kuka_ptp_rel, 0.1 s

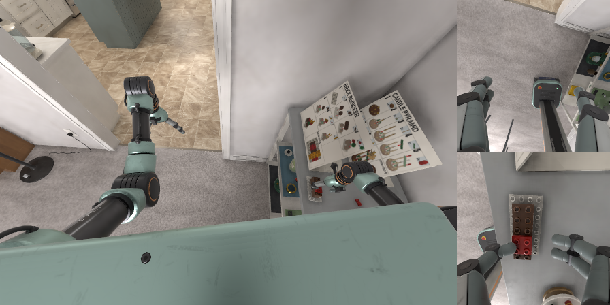R joints -22 47 91 47 -67 100, 310 -487 54, 3 0 -100, -16 -99 -1, 51, tips 0 -35 133, 12 33 132, -12 33 132. L joints 34 -1 79 -1 -113 90, 577 227 247, 0 0 -100, 0 -100 0, 126, tips 0 75 145, 12 -74 147, -12 -74 147. Torso joints 945. Base. Camera 117 -7 832, 49 -5 -87, -10 -99 0

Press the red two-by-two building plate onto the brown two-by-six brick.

R: GRIP(54.1)
